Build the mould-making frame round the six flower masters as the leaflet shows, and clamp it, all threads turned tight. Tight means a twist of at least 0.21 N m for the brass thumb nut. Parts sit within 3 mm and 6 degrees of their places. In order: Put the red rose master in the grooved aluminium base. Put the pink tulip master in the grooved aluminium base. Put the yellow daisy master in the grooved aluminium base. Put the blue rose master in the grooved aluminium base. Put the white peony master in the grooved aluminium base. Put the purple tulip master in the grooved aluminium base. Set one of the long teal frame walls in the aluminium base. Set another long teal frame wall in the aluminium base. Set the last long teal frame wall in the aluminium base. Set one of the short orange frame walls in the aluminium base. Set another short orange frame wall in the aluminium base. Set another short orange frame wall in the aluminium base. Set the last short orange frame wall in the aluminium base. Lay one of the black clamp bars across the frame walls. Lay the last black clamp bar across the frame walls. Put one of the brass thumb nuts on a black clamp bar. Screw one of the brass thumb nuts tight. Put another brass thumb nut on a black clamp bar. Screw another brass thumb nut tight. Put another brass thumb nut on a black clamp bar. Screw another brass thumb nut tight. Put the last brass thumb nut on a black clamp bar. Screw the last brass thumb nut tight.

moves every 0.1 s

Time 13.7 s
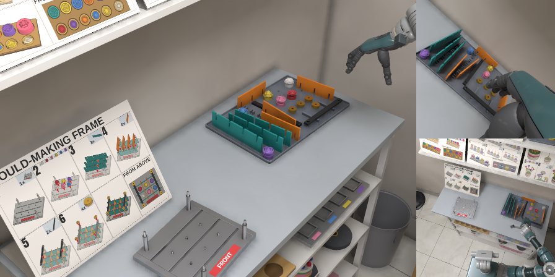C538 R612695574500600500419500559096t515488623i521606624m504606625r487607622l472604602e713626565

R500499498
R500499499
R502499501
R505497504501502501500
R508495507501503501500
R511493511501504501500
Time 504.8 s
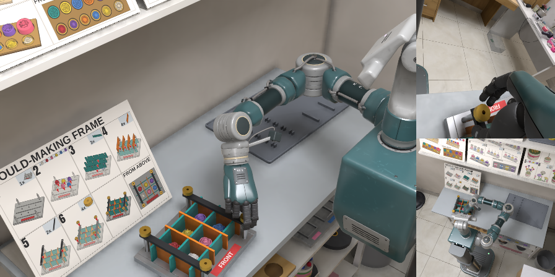C538 R521736477500600499527499404038t515520624i524574625m507574625r490540566l479539559e568687557

R499500498501441500500t500501500i500499500m500499500e460504464
R500500498501448500500t501502500
R500500498501458500500t501511498i500495499m500495499r500500498l500500499e473495471
R500500499501474500500t500500501i501500500m500500501r500501500l500500501
Rt501508498i500495499m500496499r500500499l500500499
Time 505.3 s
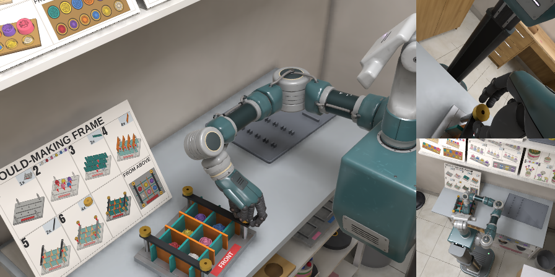C538 R521736476501600498588499453029t515526623i524571625m507571625r490540565l479539559e553687542

Rt500496501i500500501m500500501r500500501l500500501
hold
hold
hold
hold
R501501500
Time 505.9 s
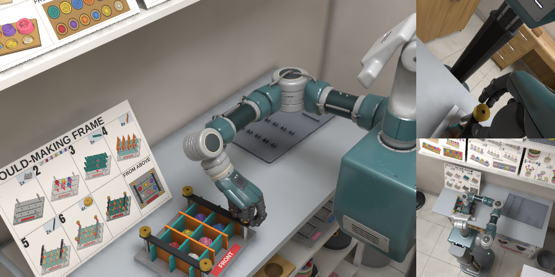C538 R521736477500600499589499454033t515523624i524571626m507571626r490540566l478539560e553687542

hold
hold
hold
Rt500504500i500494500m500495500
Rt500510500i500489500m500489500
Rt500507499i499496499m500496499
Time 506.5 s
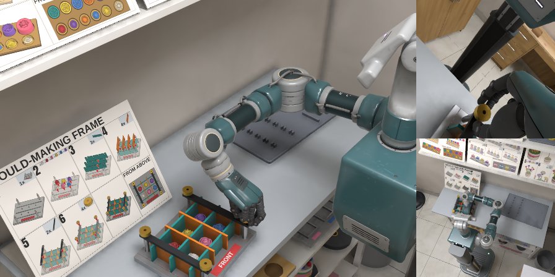C538 R521736477500600499589499454022t515528625i524565626m507565626r490540566l478539560e553687542

Rt501518495i498491497m499492496r500500498l501500498
Rt503530488i498485494m499487493r500500497
Rt504535484i498482493m499483492r500500497l501500497
R501499498501505500500r500500497
R502498498501517500500t505534484i497480493m499481492r500500497l500500498
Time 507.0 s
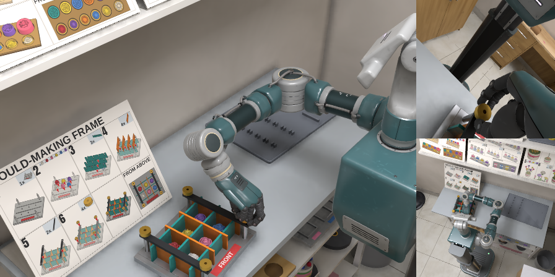C538 R521736477501600500586500449018t515531624i525564625m506564625r490540562l479539556e553687542

R502498499501532501500m499482492r500500497l500500498e519498522
R502498499501547501500i496481493r500500497l500500498
R502498499500555501500
R501499499499558501500i496483494m501484493r500501497l500501498e540494534
R501499499499557501500
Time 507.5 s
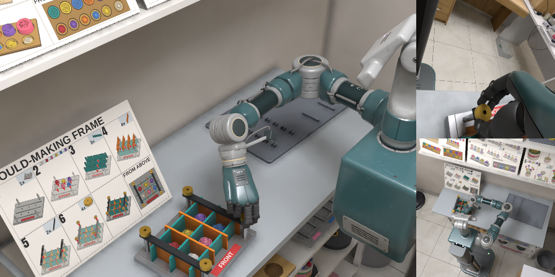C538 R522736477500600501516501401018t515531624i524564625m506564625r490541558l479540553e568686556

R501498499500552500500e532476522
R501499499500548500500t504532486r500501499l500501498e524467514
R501499499500544500500i497483494
R501499499500540501500t504531487m499484493r500501499e513475506
R502499498501538500500i497484494r499501499e506498504
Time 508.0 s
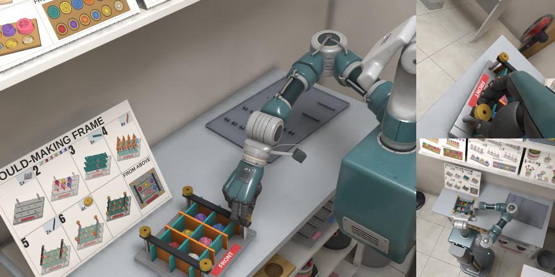C538 R522736477501600500441501420018t514531624i525564625m506565625r490542556l478541551e579672563

R502499498501539500500t505530487r499501499e500520501
R501499498501543500500m499484493
R501499498501546501500
R500498498501550501500
R500498498501554501500
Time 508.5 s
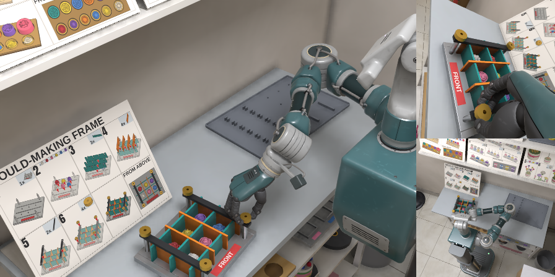C538 R522736477501600499401501487018t515531624i525564625m506565625r490542556l478541551e574680561

R500498498501557500500t505531486i496483493m500483492r500501500
R500498497501559500500e449501454
R500498497502559500500
R500498498502559500500t505533485i498481493
R500498498502559500500t505534484m499482492
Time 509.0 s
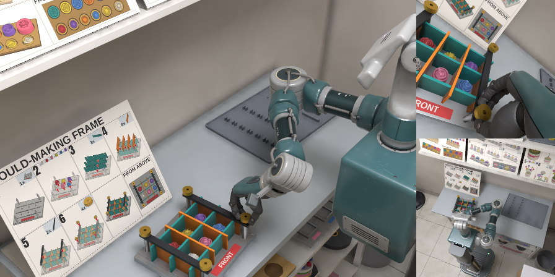C538 R522737476500600498438502578018t515531624i524564625m506565625r490543556l478541551e551686540

R500498499502558499500t505535484
R500498499502551499500t505534484i496481493e482460466
R500498499501541499500t503528489i496485495m500486494e490477478
R500498499501525500500t501511497i499494499m500494498
Rt500499500i501500500m501500500
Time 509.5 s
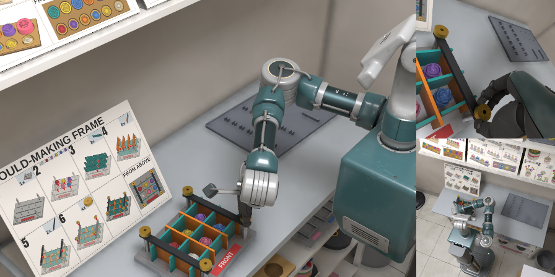C538 R522736476500600500503500600020t515530624i525565625m505565626r490543556l478541551e543672526

Rt500499500i501501500m500501500
Rt500499500i500502500m500501500
Rt500499499i500502499m500502499
Rt500495499i500504499m500504499r500499501l500500501
Rt500495500i499504500m500504499r500498503l500500503
R501499500500499500500m501504500r500497504l500499503
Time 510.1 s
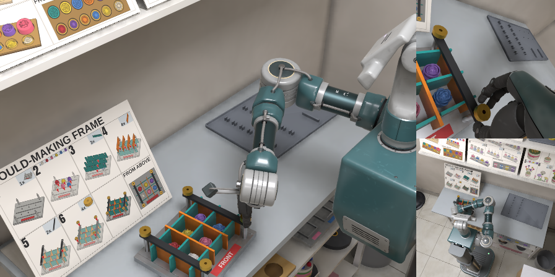C538 R522736476500600500503500600030t515525623i525570625m505570625r490542557l478541552e543672526

R501499500500488500500t500495501i499504501m501504501r500499506l501498505
R501499500500473500500l501499503
R501499500500458500500r500499503l500500503e511491519
R502499500500448500500r500500502l500500502e517499530
R502500500500443500500r500500502e523502536
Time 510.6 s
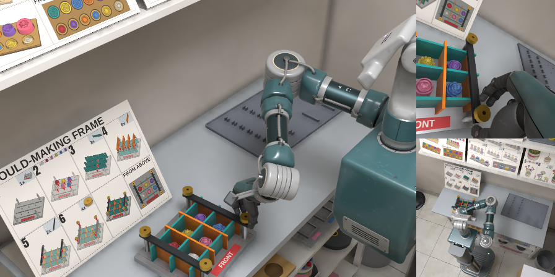C538 R522736476500600500451501587038t515520624i524574626m506574626r490540564l478540557e547670533

R502500500500442500500r500500502l501500501
R501500500500442500500l501500501e539499547
R501499500500442500500r500500501
R501500500499442499500l500499501
R501500500499442499500e548493536
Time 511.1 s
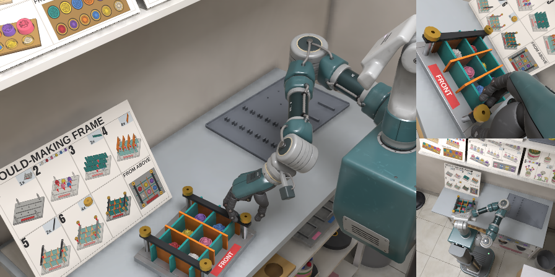C538 R522736477501600501400501503039t515520624i524574626m506574626r490540566l479539559e566669554

R500500500499448500500
R499500499499455500500
R499500499499459500500
R499500499499462500500
R498499500499466500500
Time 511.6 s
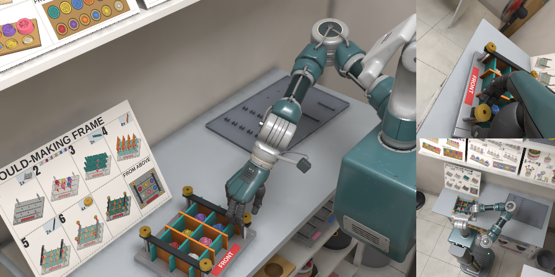C538 R522736477501600502430502429039t515520624i524574626m506574626r490540566l478539560e578663561

R498499499499468499500e500518504
R499500498499464499500e496549506
R500501498499458499500e490566502
R500500499499453500500e483556492
R499500498500448500500
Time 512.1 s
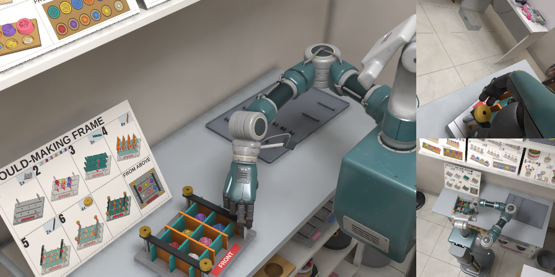C538 R522736477501600500490500400039t515520624i524574626m506574626r490540566l478539560e574683561

R499500498500444500500
R499501497501442500500e460507468
R499500498501443500500t500502500i500497500m500497500
R500499499501450500500t500505499i499496499m500497499
R500499499501461500500t500502500i500498500e476495474
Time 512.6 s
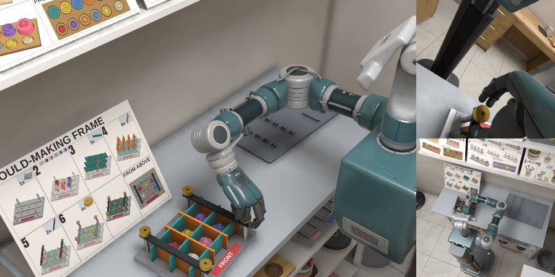C538 R521735477500600499576500436034t515522624i524571626m506572626r490540566l478539560e557688546

R500500499501478500500
R500500499502491500500
hold
R500500500501500500500
Rt500502500i500496500m500498501
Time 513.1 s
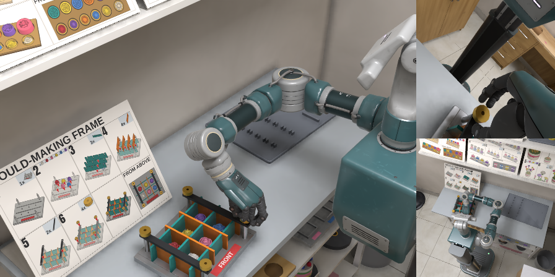C538 R521736477500600500588500452034t515522624i524571626m506571625r490540566l478539560e553687542

Rt500508500i500493500m500493501
Rt500511500m500489500
Rt500504500i500493500m500494500
Rt501505498i499495498m500496498
Rt502520493i498489496m499490495r500500498l501501498
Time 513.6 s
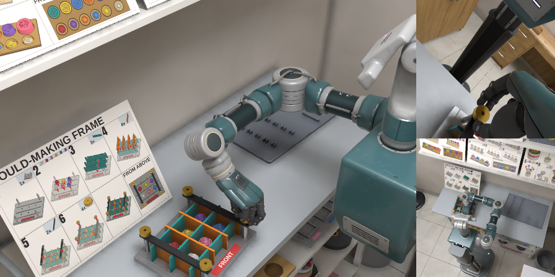C538 R522736477500600500588500452021t515528624i524564626m506564626r490540566l478539559e553687542

Rt504533486i497484494m499484492r500500497
Rt504537483i497481493m499482491r500500497l501500497
R500500499500503500500t503529489i498485495m500486494r500500497l501500498
R501500499500515500500t503525491i498487496m500487495r500500497l500500498
R501501500500529501500r500500497l500500498
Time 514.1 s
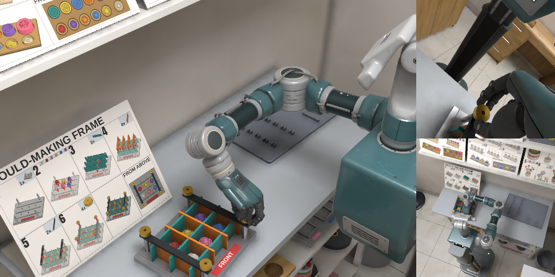C538 R521736477500600501580500441019t515530624i525563625m507564625r490540561l479540555e554687543

R501501501500543501500m499488495r500500497l500500498e528503529
R501502501500553500500
R501502501500558500500t504529488i497485494m499485493r500501497l500501498e539493534
R501501500500558501500t505531487i497484494m499484492l500501498
R501501500500553501500t506533486i496483494m499483492l500501498
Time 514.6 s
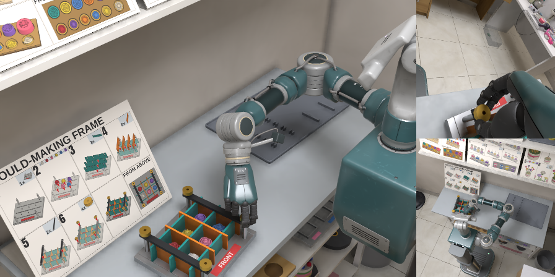C538 R522736477501600501500501400018t514530624i525563625m506564625r490541557l478541552e571685559

R501501500500548501500t506534484i496482493m499482491r500501499e527472517
R501501500500545501500t506535484l500501499
R501501500500542500500i497481493r500501499e514477507
R501501499500540500500r499501499e509505506
R501501499501540500500t506533485r499501499e502523503
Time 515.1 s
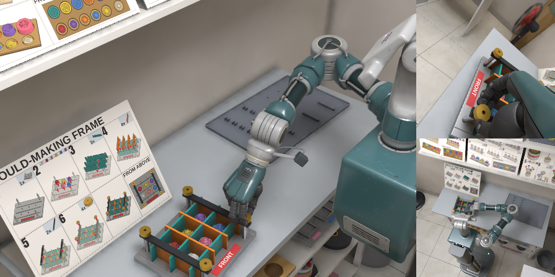C538 R522736477501600500431501428018t514531624i525563625m507564625r490542556l478542551e580676564

R501501499501543500500
R501501499501545501500t505532486i496482493m498483492r500501500
R501501498501550501500
R500501498501555500500e459510472
R500501498501558500500
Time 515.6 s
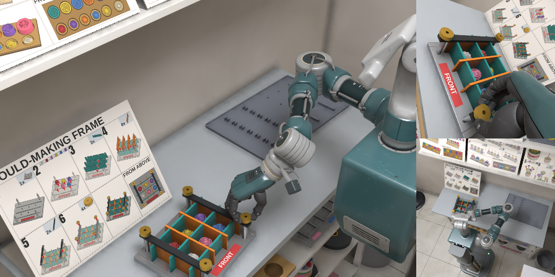C538 R522736477501600499400501506018t515531624i524564625m505563625r490543556l478542551e570685558

R500500498502559500500e448495455
R500500499502559500500t504533485i497481493
R500500499502559500500e458482452
R500500499502559500500
R500500499502559500500
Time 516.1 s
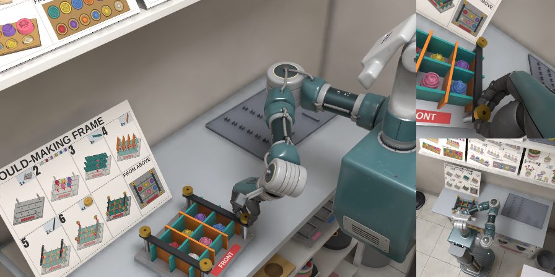C538 R522736476500600499455501589018t515531624i524564625m504563625r490543556l478542551e548680536

R500500500501552499500e483471468
R500500500501542499500t503528488i498484494m501486494e490476478
R501500500501526499500t501513496i499493498m501494498
R501500500501511500500t501500500i500501500m499500500
Rt501499500i499502500m499501500
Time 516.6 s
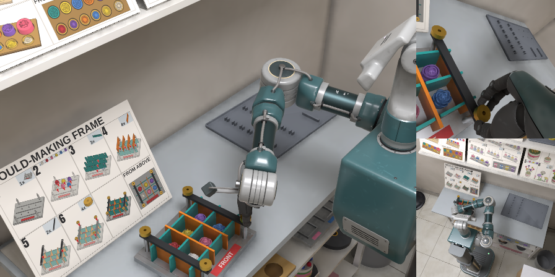C538 R521736477500600500504500600021t514528624i524565625m505565625r490543556l478542551e543672526

Rt501499500i500502500m499502500
Rt501499500i500502500m500502500
Rt500496500i500504500m500504500
Rt500496500i500504500m501503500r500500503l500500503
Ri500502500r500499504l500499504
Rm501501500r500498507l501498506
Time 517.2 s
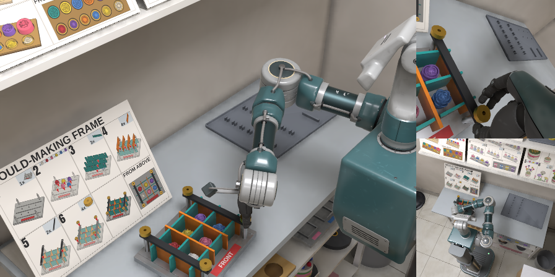C538 R522736477500600500504500600031t515524624i524570625m505569625r490542559l478541554e543673526

R501500499500499500500t500498500i500502500m501503500r500499504l501499503
R501499499500489500500t500496500i500504500m501505500r500500503l500500502
R501499499500475500500r500500502l500500502
R501499500500460499500
R501499500500450499500r500500502e515503528
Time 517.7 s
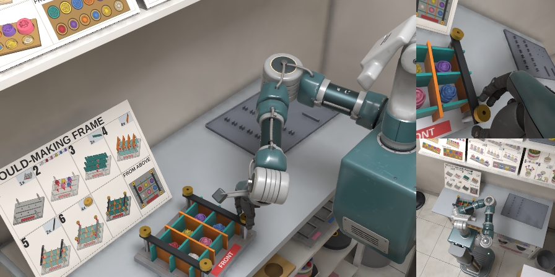C538 R522736476500600500472500596039t515520624i524573625m506574625r490541564l478540558e545670529

R501499500500444500500r500499501e522510538
R502500500499443500500r500499501l501499501
R502500500500443500500
R502499500500443500500
R501500500500442500500e548492543
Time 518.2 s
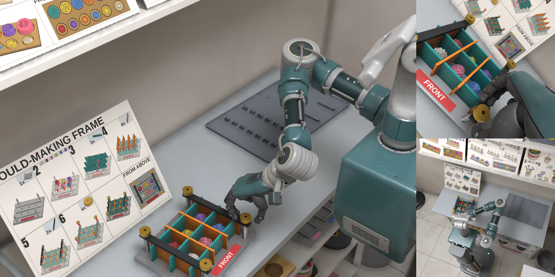C538 R522736477501600501404501528039t515520624i524574625m506574625r490540566l479539560e560670549

R500500500499442500500
R500500500499447499500
R500500500499454499500e530487517
R499500499499459500500
R499500499498463500500
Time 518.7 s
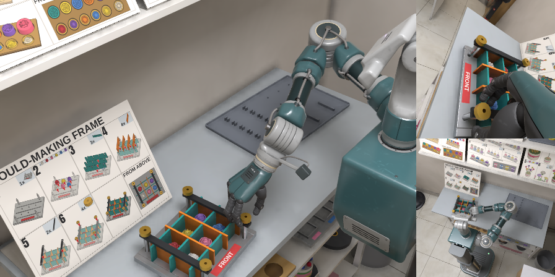C538 R522736477501600502418502442039t515520624i524574625m506574625r490540566l479539560e577663561

R499500500498467499500
R498499499499469499500e501513504
R498499498500466500500e498541507
R499500498499461500500e494563505
R500500499499457499500e487558497
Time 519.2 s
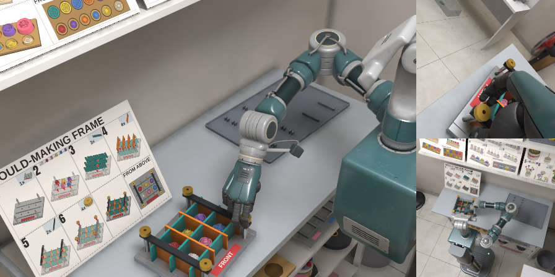C538 R522736477500600501467501406039t515520624i524574625m506574625r490540566l479539560e577675563

R500500499500451499500
R499500497500445500500
R499501497500442500500e461512470
R499500498500443500500t500501500i500499500m500499500
R500500499501450500500t501503500
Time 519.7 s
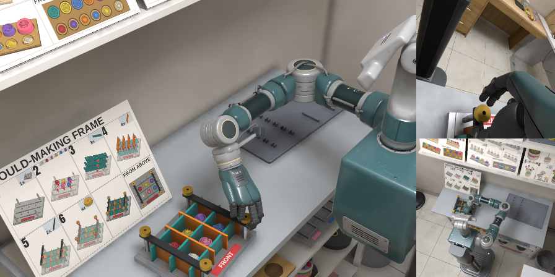C538 R521736477500600500557500418039t515520624i524574625m506574625r490540566l479539560e562687551

R500500498501459500500t501511498i499495499m500495498r500500498l500500499e473498472
R500500499502474500500t500502500i500498500m500498500r500500501l500500501
Rt500507499i500496499m500496499r500500499l500500499
R500501500501498500500t500496501i500501500m500501501r500500501l500500501
Ri500501501
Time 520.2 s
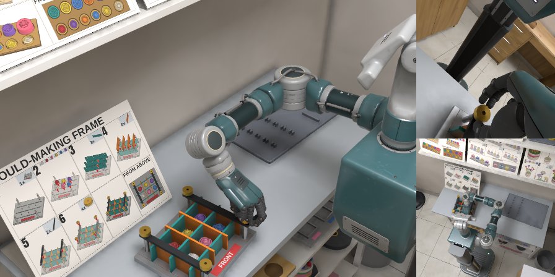C538 R521736477500600500584500446027t515527623i523569624m506570624r490540565l479539559e554687544

Ri500502501
Rt500500501m500499500
Rt500507500i500494500m500493500
Rt500511500i500489500m500489500
Rt500508498i500495499m500497499r500500499l500500499
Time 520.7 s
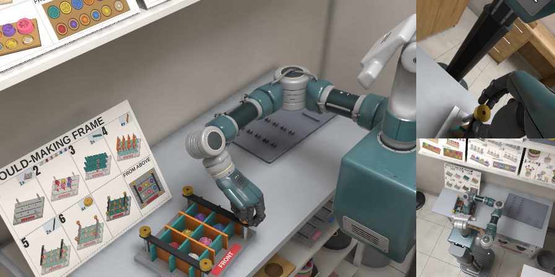C538 R521736477500600500584500446022t515528624i524566626m506566626r490540566l479539560e554687543

Rt502519494i499491497m500493496r500500497l501500497
Rt504532486i498486494m499486493
R501499499500501500500t504533485i498484494m499484493r500500497l501501497
R501499499500511500500t503525490i498488496m500488495r500500497l501500497
R502499498500524500500t502523492i498489497m500489496r500500497l501500498
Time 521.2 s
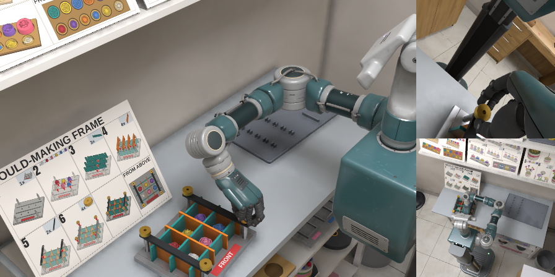C538 R521736477500600500581500442018t515531624i524564625m506565624r490540562l479539556e555687544

R502499498500539500500t502523491r500500497l500500498e524500525
R502500499500550501500t503525490i498488496r500500497l500500498
R501500499500557501500t503529487i497486495m500487494l500500498e539492534
R501500499500558500500t504532485i497484494m500485493r500501498l500501498
R501500499500553500500t505534484m499484493e532480523
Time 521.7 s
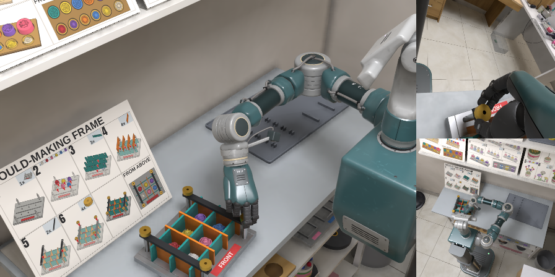C538 R522736477501600501509501400019t515531623i524564625m507565624r490540558l479540553e571684559

R501499499500546501500r500501499l500501499e526470516
R501500499500542501500r500501499l500501499
R500500499500540501500
R501500498500538500500e507485503
R501500498500538500500t503526489i497486495m501487494r499501499l500501499e503503503
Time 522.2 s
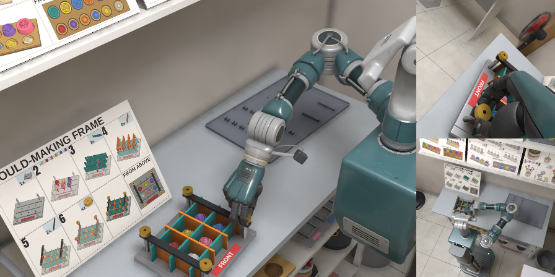C538 R522736477501600500439501421018t515532623i524565625m505565624r490541557l478541551e579671563

R500500498500540500500t503527488
R500499498500542500500t504531486i497483494m500485493r499501499
R500499498501544500500t504532485m499484493
R500499498501550501500r500501500
R500499498501556501500i498482493e456509469
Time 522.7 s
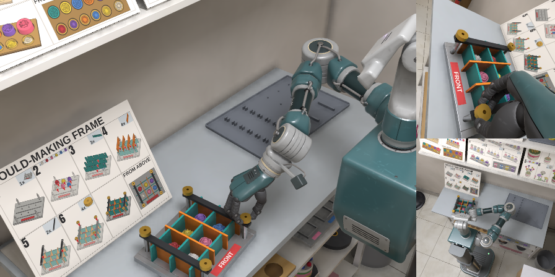C538 R522736477501600500401501485018t515532623i523565625m505565624r490543556l478542550e571677559

R499499498500558500500m500484493
R499499498500558500500
R499499499501558500500
R499499499501558499500
R500499499501558499500
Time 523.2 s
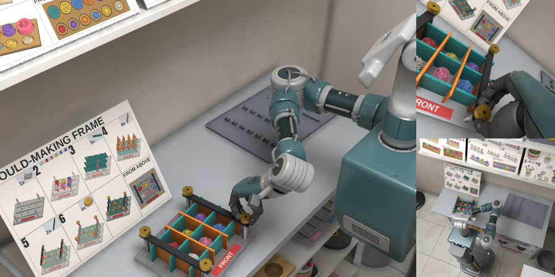C538 R522737476500600498436501577018t515531623i524564625m506565624r490543556l478542550e550685538

R500499499501556499500e477456462
R500499499501548499500e485464470
R500499500501536499500t503522492i498489497m500490496e492484482
R501499500500519499500t501505498i499497499m500497499
R501499500500507500500t500499500i500501500m500501500
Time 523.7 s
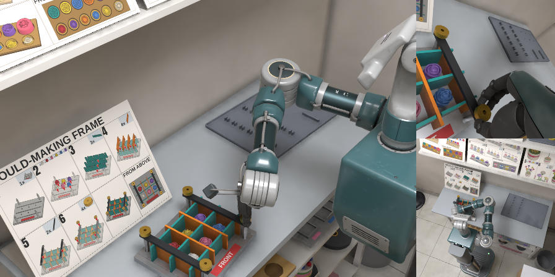C538 R521736476500600500502500600020t515530623i524565625m506565625r490543556l478542550e543673526

Rt500499500i500501500m500501500
Rt501499500i500502500m500502500
Rt501499500i500503500m500502500
Rt500498500i500503500m500503500
Rm500501500
R501499499500496499500t500494500i500503500m500503500r500499502l500499501
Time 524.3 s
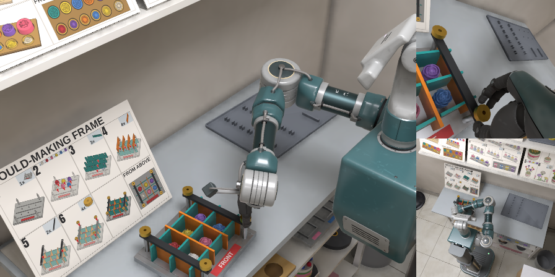C538 R522736476500600500503500600028t515526624i524569625m506569625r490543556l478542550e543673526

R501499499500484499500t500493500i500504500m500504500r500498504l500499503
R501499499500470500500r500497505l501498506
R502499500500456500500r500499506l501499503e512495522
R502499500499447500500t500499501l501498503e519504533
R502500500499444500500r500501503l501498503e525508540
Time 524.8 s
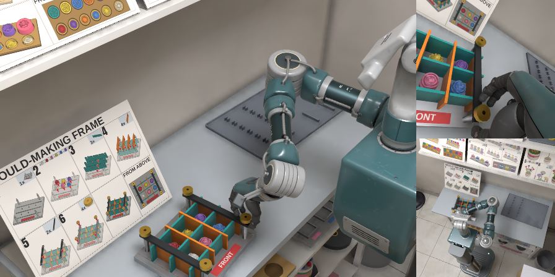C538 R522736476501600499439501580039t515519624i524573625m506573625r490541563l479539556e547671534

R501500500500444500500i500501500r500500502
R501500500500444500500r500500502l500500502
R501500500500443500500
R501500500499443500500r500500501l500501501e549493542
R501500500499445500500
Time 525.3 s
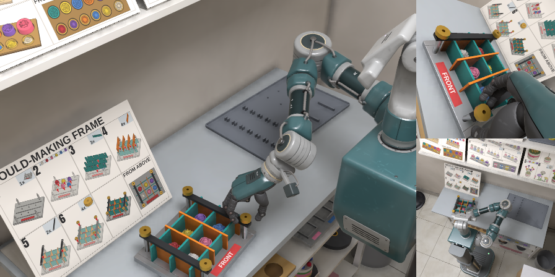C538 R522736477501600500400501492039t515520625i524574625m506573625r490541566l479539559e566669555

R500499500499450500500
R500500500499454500500e527485513
R499500499499459500500
R498499499499464500500
R498499500499467499500e503497501
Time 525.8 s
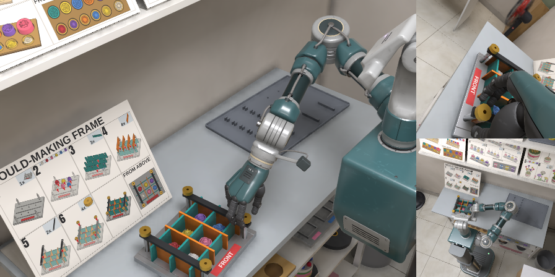C538 R522736477501600501433501426039t515520625i524574625m506573625r490540566l479539559e578661561

R498500499499467499500e500524506
R499500498499464500500e497551508
R499500498499460500500e492565503
R499500499500455500500
R500501498500449500500
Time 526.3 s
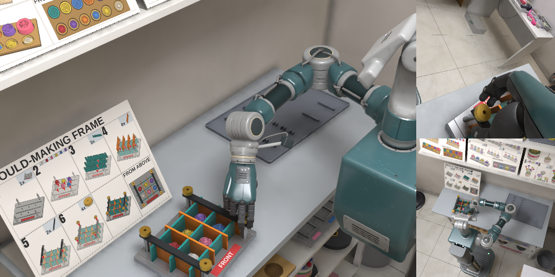C538 R522736477500600500497500400039t515520625i524574625m506573625r490540566l479539559e575682561

R499500498500445500500
R499500498500443499500
R499499498501447500500t500501500m501501501e463504467
R500500498501456500500t500508499i499498500m500498500r500500499
R500500499501469500500t500502499i500499500m500499500r500499500
